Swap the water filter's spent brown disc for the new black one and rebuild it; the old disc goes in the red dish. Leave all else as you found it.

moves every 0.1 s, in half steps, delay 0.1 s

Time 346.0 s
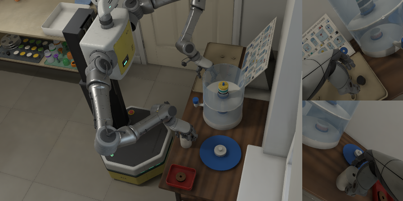C550 R493893505502600499595498468056t512512634i526583636m507586636r489543571e410812454 L529889602500600500405500533056t513485634i526414635m507413636r489457571e529788679

R499494503t501519498i499491499m500490498
R499478503t501518498r500500497
R501454502t501519498i499491499m500490498r500500497
R503428503t501519498r500500497
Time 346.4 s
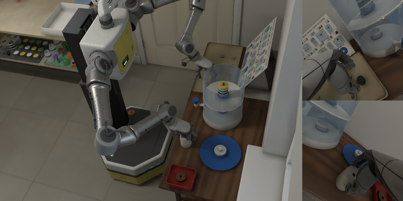C550 R493890505502600499595498468052t513514634i526582636m507583635r489543568e410810454 L529889602500600500405500533056t513485634i526414635m507413636r489457571e529788679

R505406509t501519497r500500497
R511394513t501519497r500501497
R516390518t501519497r500501497
R524390521t501519497r500501497
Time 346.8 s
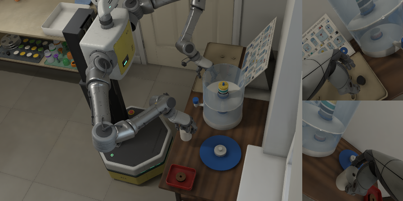C550 R495874506503600499595497468052t513515634i526582636m507583636r489543564e410802453 L529889602500600500405500533056t513485634i526414635m507413636r489457571e529788679

R527390525t501519497r500501498
R530392526t501519497
R530392528t501519497r500502499e544456513
R530394528t501519497
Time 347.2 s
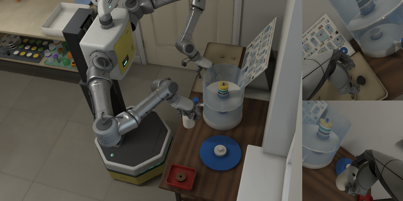C550 R500852510502600499595497468052t513515634i526582636m507583636r489545561e416793455 L529889602500600500405500533056t513485634i526414635m507413636r489457571e529788679

R528392528t501519497
R531394530t501519497
R537398534t501519497
R548410543t501519497
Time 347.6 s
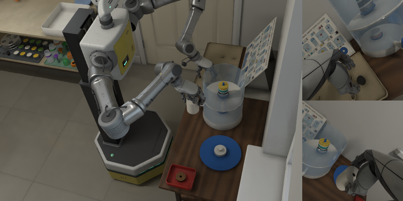C550 R508828516502600499595498468052t513515634i526582636m507583636r489546561e428783459 L529889602500600500405500533056t513485634i526414635m507413636r489457571e529788679

R559422552t501519497
R571446561t501519497
R578466569t501518497
R583486571t501518497
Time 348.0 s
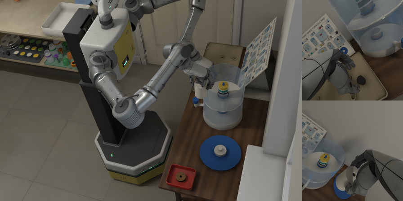C550 R519814525502600499595498468052t513515634i526582636m507583636r489546561e441779465 L529889602500600500405500533056t513485634i526414635m507413636r489457571e529788679

R584496573t501519497
R583510571t501519497
R577524567t501519497
R561548551t500519497
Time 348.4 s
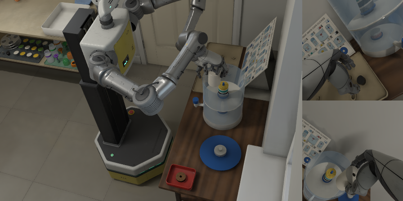C550 R537813540501600499595499468052t513515634i526582636m507583636r489546561e461778479 L530889602500600500405500533056t513485634i526414635m507413636r489457571e529788679

R542566537501500497500t500518497
R520564516t500518497
R506548504t500518497
R498526501t500519498
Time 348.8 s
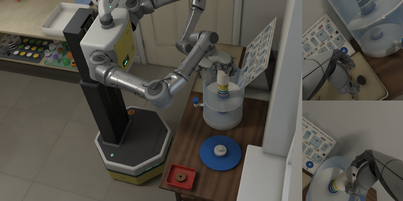C550 R547825548501600499595499468052t513515634i526582636m507583636r489546561e469784487 L530889602500600500405500533056t513485634i526414635m507413636r489457571e529788679

Rt500519498
Rt500519498
Rt500519497
R497498499t500519497
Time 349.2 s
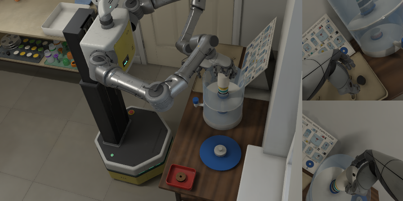C550 R547828548502600499595498468052t513515634i526582636m507583636r489546561e470786487 L529889602500600500405500533056t513485634i526414635m507413636r489457571e529788679

Rt500519497
R497498497t500519497
Rt500518497
Rt500518497
Rt500519497
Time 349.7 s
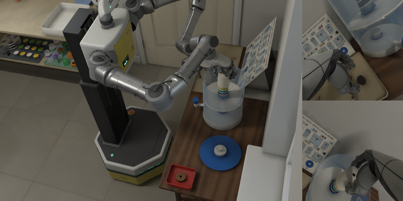C550 R547828548502600500595498468052t513515634i526582636m507583636r489546561e469786486 L530889602500600500405500533056t513485634i526414635m507413636r489457571e529788679

Rt500519497
Rt500519497
R496498501t500518497
R497502505t500518497m499490497
R497506505t500518497
R499508503t500519498
R498508501t500519498
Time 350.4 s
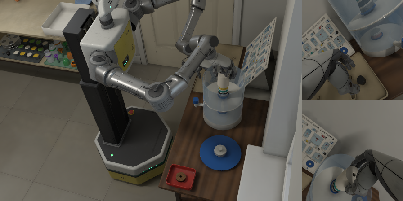C550 R547829549502600500595498468052t513514634i525582636m507583635r489546561e470786487 L529889602500600500405500533056t513485634i526414635m507413636r489457571e529788679

R497506499t500519498m500491498
R496506499t500519498
R496508499t500519498
R498510501t500519497i500491498
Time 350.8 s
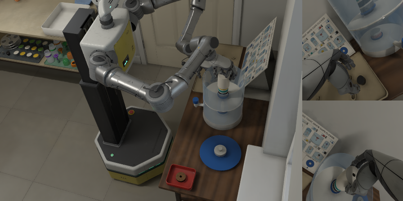C550 R547831549502600500595498468052t513514634i525582636m507583635r489546561e470787486 L530889602500600500405500533056t513485634i526414635m507413636r489457571e529788679

R498510501t500519497
R498510501t500519497
R496510499t500519498
R496510499t500519498
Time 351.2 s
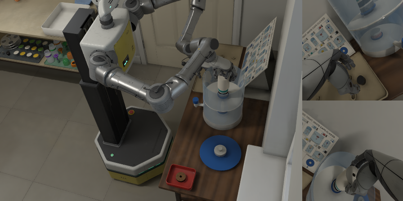C550 R547834549502600500595498468052t513514634i526582635m507583635r489546561e470789486 L530889602500600500405500533056t513485634i526414635m507413636r489457571e529788679

R498510501t500519498
R498510501t500519497
R498508501t500519497
R498508501t500519497
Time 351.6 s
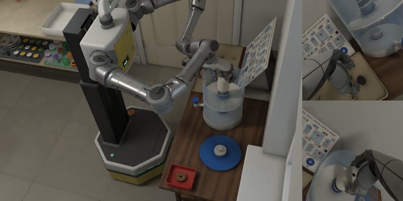C550 R547836549502600500595498468052t513514634i526582635m507583635r489546561e470790486 L529889602500600500405500533056t513485634i526414635m507413636r489457571e529788679

R498510501t500519497
R496510501t500519497
R496510499t500519497
R497510499t499519498
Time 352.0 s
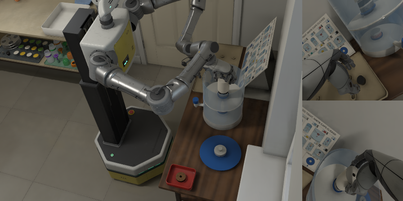C550 R547839549502600500595498468052t513514634i526582635m507583635r489546561e470792486 L530889602500600500405500533056t513485634i526414635m507413636r489457571e529788679

R497510499t499519498
R498510501t499519497
R496510501t500519497
R498510501t499519497
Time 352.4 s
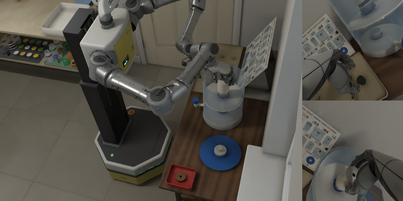C550 R547842549502600500595498468052t513514634i526582635m507583635r489546561e470793486 L529889602500600500405500533056t513485634i526414635m507413636r489457571e529788679

R498510501t499519497
R498510501t499519497
R496508501t499519497
R498508501t499519497
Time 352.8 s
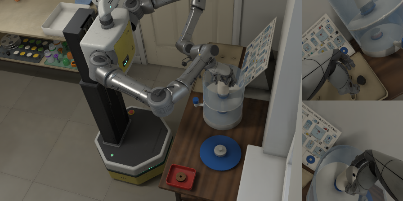C550 R547844549502600499595498468052t513514634i526582635m507583635r489546561e470794486 L530889602500600500405500533056t513485634i526414635m507413636r489457571e529788679

R498506501t499519497
R497506499t499519497
R496508501t499519497
R496510501t499519497
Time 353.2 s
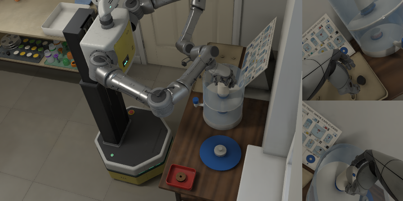C550 R547846549502600500595498468052t513514634i526582635m507583635r489546561e470795486 L529889602500600500405500533056t513485634i526414635m507413636r489457571e529788679

R498510501t499519497
R498508501t499519498
Rt499519498
Rt499519497i498491499
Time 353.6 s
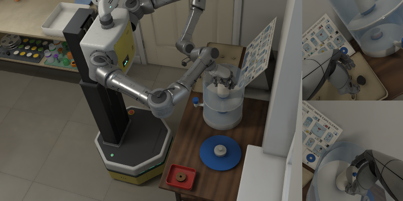C550 R547848549502600500595498468052t513514634i526582635m507583635r489546561e470796486 L530889602500600500405500533056t513485634i526414635m507413636r489457571e529788679

Rt499519497
Rt499519497
Rt499519497
Rt499519497
Rt499509499i500495499m500495499 L498508501t501496500i499504500m500504500
Rt500499500i500499500m500499500 L499528503t501495500i499505500m500506500e503522491
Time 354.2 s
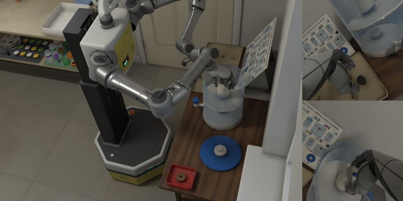C550 R547848549502600500595498468052t513514634i525582635m507583635r489546561e470796486 L530889602500600500405500533056t513485634i526414635m507413636r489457571e529788679

Ri500501500m500501500 L501546502t501495500e505536490
L501556504t500498500i500501500m500501500e504548494
R496488501t500500499i500501500m500501500 L501552504t500494499i500503499m500503499r500500499e504544494
R496470501t500499500i500501500m500501500 L499540503t500499500i500501500m500501500r501500500e503534491
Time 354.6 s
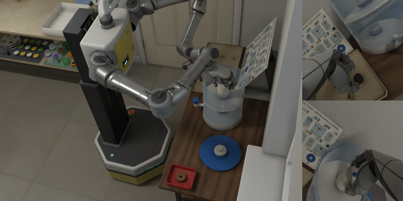C550 R547848549502600500595498468055t512512634i525584635m507584636r489546561e470796486 L530897602500600500405500533046t513481634i525418635m507419636r489457571e529794678

R497444499t499496500i500506500m500505500 L498524501t500496500i500502500m500503500
R496422495t499495500i500508500m500508500r500498505e498466501 Lt500501500i500499500m500499500r500500501
R494412477t500498500i500506500m500506500r500499506e489462491 Lt500501500
R489418449t500501500r500499506e472468473
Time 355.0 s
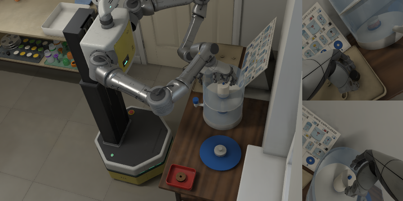C550 R547836548502600500595498468066t512508634i525590636m507591636r489545563e469789485 L530904603500600500405500533041t514478634i525420635m506420635r489457571e530799677

R484438421r500499506
R479466399
R478490389r500499503
R480500389
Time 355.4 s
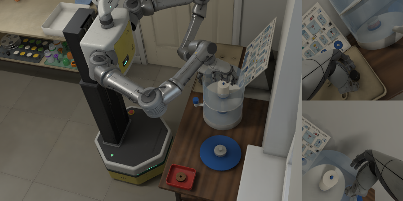C550 R544825531502600500595498468065t512510634i525591635m507592636r489544570e457786474 L530903603500600500405500533044t514479634i525419635m507419635r489457572e530799677

R480510391
R480524395r500500501
R480546403
R483568417
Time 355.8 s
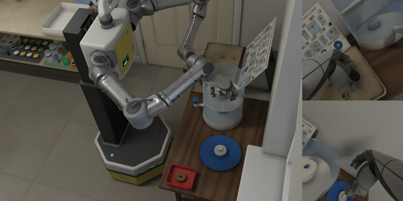C550 R540828511502600500595498468065t512510634i525591635m507592636r489544571e446787467 L530903603500600500405500533044t514479634i525419635m507419635r489457572e530799677

R486584433
R489594447
R491600454
R493602460
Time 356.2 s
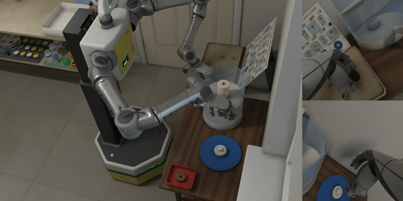C550 R538844496502600500595498468065t512510634i525591635m507592636r489544572e436795461 L530903602500600500405500533044t514479634i525419635m507419635r489457572e530799677

R492604463
R492606469
R494604477
R495598485
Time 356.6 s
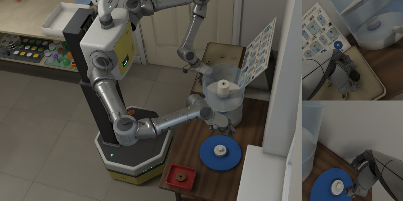C550 R536869487502600500595498468065t512510634i525591635m507592636r489544572e432807460 L530903602500600500405500533044t514479634i525419635m507419635r489457572e530799677

R496584493
R497564499
R498540501
R498516501
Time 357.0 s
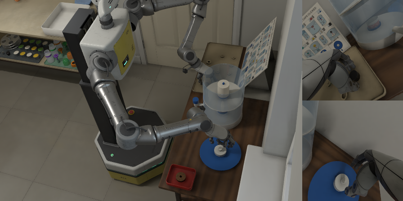C550 R536884486502600500595498468065t512510634i525591635m507592636r489544572e432813460 L530903602500600500405500533044t514479634i525419635m507419635r489457572e530799677

L499498503
hold
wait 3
R499496504 L500500500
hold
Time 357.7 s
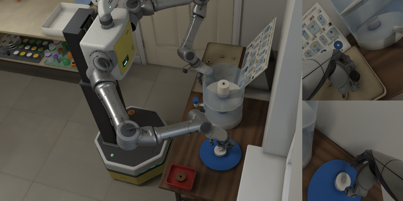C550 R536887485502600500595498468065t512510634i525591635m507592636r489544572e432814461 L530903602500600500405500533044t514479634i525419635m507419635r489457572e530799677

hold
R499498503
hold
Lt500499500m500501500
Lt501495500i500504500m500505500
hold
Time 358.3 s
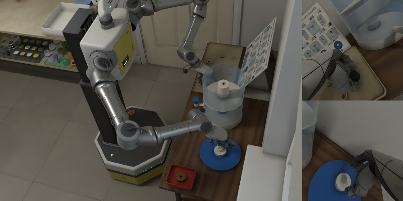C550 R536887486502600500595498468065t512510634i525591635m507592636r489544572e432814461 L530904602500600500405500533043t514478634i525419635m507420635r489457572e530799677

Lm500505500
Lt501497500i500504500m500505500
Lt500497500m500505500
Lt500497500i500503500m500505500
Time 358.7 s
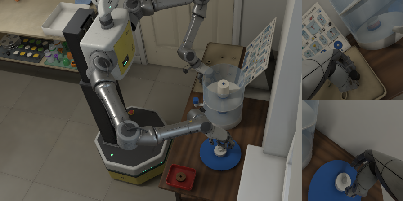C550 R536887486502600500595498468065t512510634i525591635m507592636r489544572e432814461 L530904602500600500405500533032t515473634i525425635m506427635r489457572e530799677

Lt501497500i500503500m500505500
Lt500501500i500503500m501500500
Li500504501m500499500
hold
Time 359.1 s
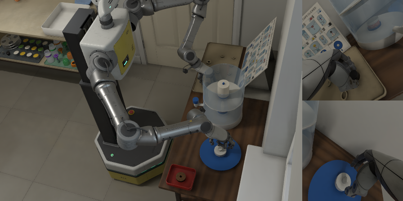C550 R536887486502600500595498468065t512510634i525591635m507592636r489544572e432814461 L530904602500600500405500533028t515473634i525428635m507429636r489457572e530799677

Li500505500
Lt500498500i500502500m500501500
Lt501492499i500504499m500504499r500500498
Lt501488498i499504498m500505498r500500497
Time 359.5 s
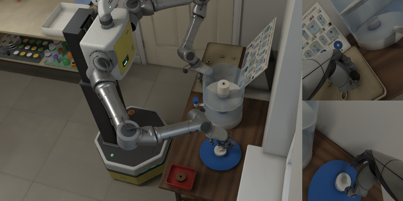C550 R536887486502600500595498468065t512510634i525591635m507592636r489544572e432814461 L530904602500600500405500533028t515474634i526431636m507429636r489457572e530799677

Lt501490498i499505498r500500497
Lt501489497i499506498m500505498r500500497
Lt501487497i499507498r500500497
Lt501486497i499508498m500506498r500500497
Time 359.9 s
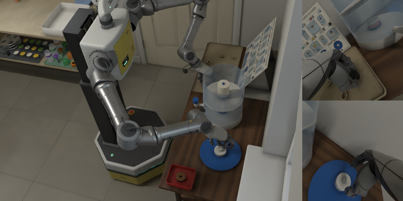C550 R536887486502600500595498468065t512510634i525591635m507592636r489544572e432814461 L530904602500600500405500533025t515471634i526431635m507430635r489457568e530799677

Lt501486497i499509498m500507498r500500497
Lt501486497r500499497
L498494501t501486497r500499497
L498476501t501485496r500499497
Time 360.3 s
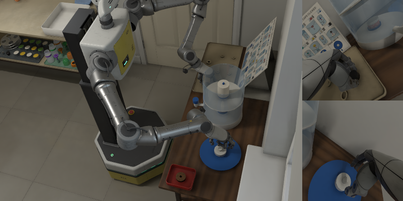C550 R536887486502600500595498468065t512510634i525591635m507592636r489544572e432814461 L530904602500600500405500533024t515471634i526432636m507431635r489456564e530799677

L498454501t501485496r500499498
L500426500t501485496r500499498e496438508
L501406497t501485496r500498499e492422509
L500396494500496500500t501484496e490414508
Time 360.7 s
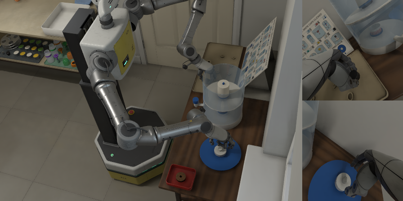C550 R536887486502600500595498468065t512510634i525591635m507592636r489544572e432814461 L530892602500600500405500533024t515471634i526432636m507431635r489455561e529793679

L500400494500492500500t501482495i498509497m499508497e487416500
L502422493500480500500t501480494i498511496
L502444493500468500500t502479493m500509496
L501448491501462502500t501479494
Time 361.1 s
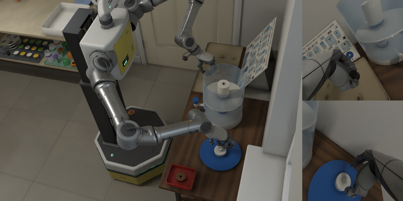C550 R536887486502600500595498468065t512510634i525591635m507592636r489544572e433814461 L531875600500600499403500523023t515471634i526432635m506431635r489453561e527776679

L503438491502460499500t501480494
L503426489502460499500t501480494e488436458
L502416487502460499500t501479494e484430457
L501410485502460499500t501479494m499509497e478428461
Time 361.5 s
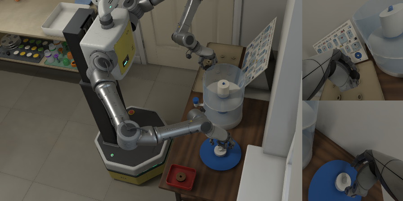C550 R536887486502600500595498468065t512510634i525591635m507592636r489544572e432815461 L532862598500600499400500495023t515471634i526432635m507431635r489453561e526767672

L504410486502460499500t501479494e477432461
L504412486502460499500t501479494e475436462
L503414484500460500500t501479494e475442462
L504424482500460500500t501479494
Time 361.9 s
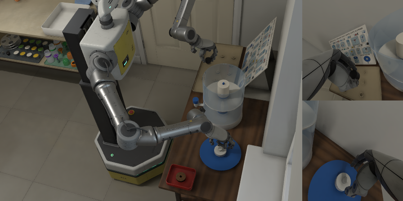C550 R536887486502600500595498468065t512510634i525591635m507592636r489544572e432814461 L533844595501600500405500468023t515471634i526432635m506431635r489453561e521753666

L508434478503460501500t501479494
L511442469503460501500t501479494
L513448458500460500500t501479494
L516456442500460500500t501479494
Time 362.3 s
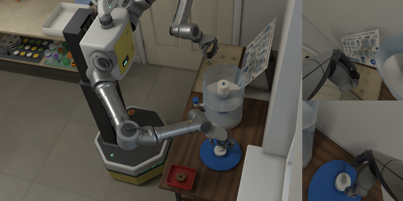C550 R536887486502600500595498468065t512510634i525591635m507592636r489544572e433814461 L535829588500600500420500439023t515471634i526432635m506431635r489453561e515743654

L521466430502460499500t501479494i498511497
L524480420502460499500t501479494
L525492418500462500500t501479494e478514385
L523498425499462498500t501480494e463504384
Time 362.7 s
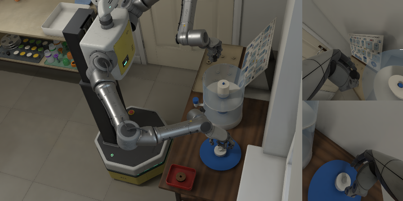C550 R536887486502600500595498468065t512510634i525591635m507592636r489544572e432815461 L540825572499600501441500419023t515471634i526431636m506431635r489453561e512744634

L520496434499462498500t501480494e453502385
L514496447499460498500t501480494e453508396
L513500456499462498500t501480494e455520403
L516504453499468498500t501480494e463538409
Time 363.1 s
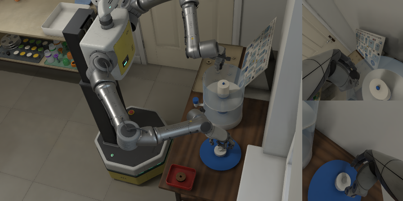C550 R536887486502600500595498468065t512510634i525591635m507592636r489544572e433814461 L543825561499600501463500407023t515471634i526431636m506431635r489453561e505744617

L520508445499476496500t501480494e476562415
L516518453499484498500t501480494e488568432
L509524470499488498500t500480494
L503516489t500480494
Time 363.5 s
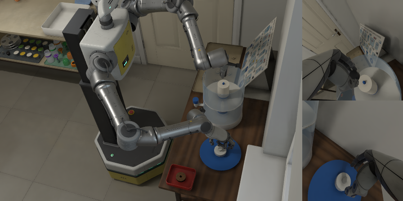C550 R536887486502600500595498468065t512510634i525591635m507592636r489544572e433814461 L547828549500600501479501402023t515471634i526431636m506431635r489453561e499755599

Lt500479494
Lt500483495i498510497m500507497
Lt499486496i499508498m500506498
Lt499486496
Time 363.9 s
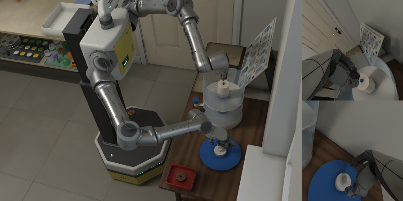C550 R536887486502600500595498468065t512510634i525591635m507592636r489544572e433814461 L547829549501600500480501402024t515471634i526431636m506431635r489453561e499756598

Lt499486496
L498506501t499486496
L497518499t499486496
L497526499t499485496
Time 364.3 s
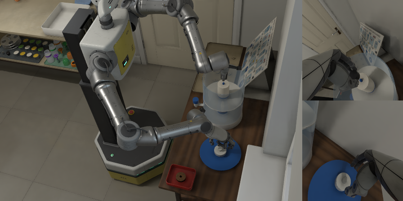C550 R536887486502600500595498468065t512510634i525591635m507592636r489544572e433814461 L547831548501600500480500402024t515471634i526432636m506431635r489453561e499758598

L497528499t499485496
L498524501t499485496
L499518503t499486496
L499514503498500501500t499486496
